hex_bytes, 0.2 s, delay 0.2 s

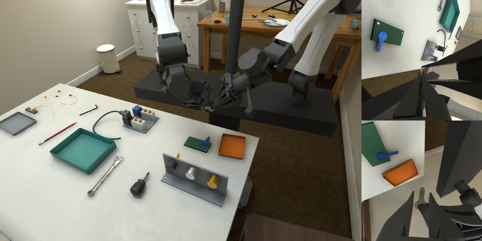R 56 432 593, 69 72 3, 48 -49 73, 26. L 87 425 575, -79 57 21, -60 -79 -14, 1. Camera 587, -4 64 77, 100 7 0

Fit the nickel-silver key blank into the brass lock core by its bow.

7E57F97E67BB78B7EF8E7800800800800800800FFF
